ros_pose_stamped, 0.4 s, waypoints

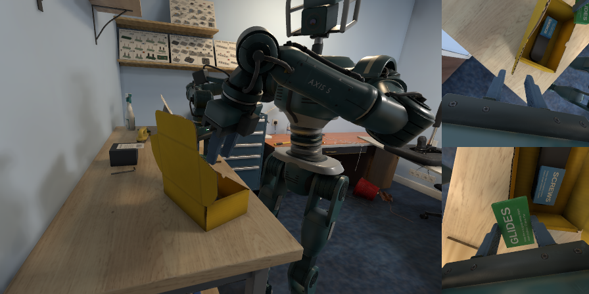R 416 -167 995, 0 0 -100, 93 37 0, 54. L 573 132 1122, -2 -38 -92, -98 -18 9, 36. Base. Camera 839 460 1267, -61 -74 -29, -78 62 5
right_pose: {position: {x: 0.4155, y: -0.1669, z: 0.9950}, orientation: {x: -0.561, y: -0.828, z: -0.001, w: 0.002}}
right_gripper: {position: 0.0542}
left_pose: {position: {x: 0.5727, y: 0.1323, z: 1.1218}, orientation: {x: 0.759, y: -0.621, z: 0.117, w: 0.155}}
left_gripper: {position: 0.0358}
base: {forward: 0.0000, left: 0.0000, turn_left: 0.000}

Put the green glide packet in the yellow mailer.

right_pose: {position: {x: 0.4739, y: -0.0101, z: 0.9923}, orientation: {x: -0.701, y: -0.713, z: -0.006, w: 0.004}}
right_gripper: {position: 0.0475}
left_pose: {position: {x: 0.5728, y: 0.1323, z: 1.1215}, orientation: {x: 0.759, y: -0.621, z: 0.117, w: 0.156}}
